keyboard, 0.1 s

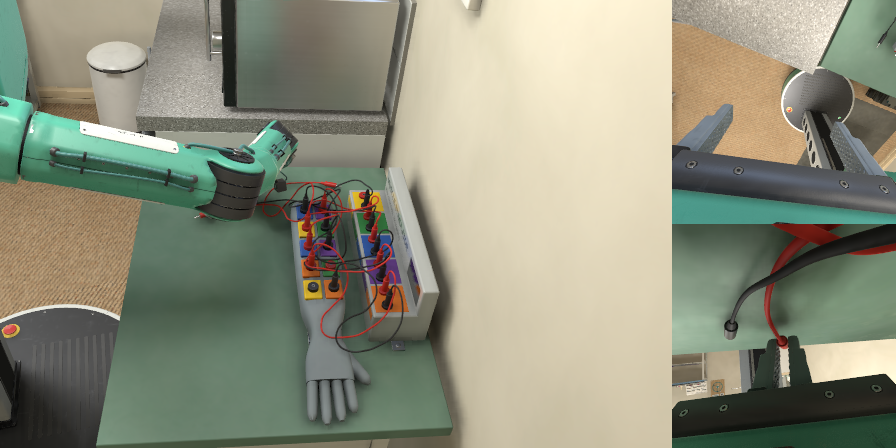R -191 901 1015, -66 63 -41, 54 1 -84, 11. L -418 520 1312, 0 100 0, 30 0 -96, 110. Camera 931, 6 67 74, 100 -10 0

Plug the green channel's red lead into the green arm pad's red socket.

R> d8 r17 s6 i2 e1 l3 x11
